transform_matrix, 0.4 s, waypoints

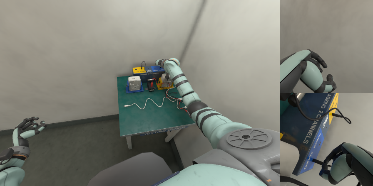R 680 -442 935, 54 -63 -56, 78 62 4, 0, tips 14 33 91, 15 45 93, 5 38 52. L 439 279 969, 70 -69 -19, -71 -71 -4, 12, tips 14 -22 91, 15 -56 92, 5 -36 62. Base. Head -21 45. Camera 119 -28 1386, 59 -26 -77, -36 -93 4
right matrix: -0.322 0.780 0.537 0.680 0.460 0.624 -0.631 -0.442 -0.828 0.044 -0.560 0.935; gripper: 0.000; thumb: 0.014 0.033 0.091; index: 0.015 0.045 0.093; middle: 0.005 0.038 0.052
left matrix: 0.106 -0.708 0.698 0.439 -0.156 -0.705 -0.692 0.279 0.982 -0.036 -0.185 0.969; gripper: 0.012; thumb: 0.014 -0.022 0.091; index: 0.015 -0.056 0.092; middle: 0.005 -0.036 0.062
base: 0.000 0.000 0.000
head: -0.371 0.781

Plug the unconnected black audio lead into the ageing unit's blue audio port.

right matrix: -0.323 0.781 0.535 0.681 0.460 0.624 -0.632 -0.444 -0.827 0.042 -0.560 0.938; thumb: 0.019 0.054 0.076; index: 0.021 0.025 0.077; middle: 0.005 0.037 0.053
left matrix: 0.105 -0.708 0.698 0.440 -0.158 -0.705 -0.691 0.278 0.982 -0.038 -0.186 0.970
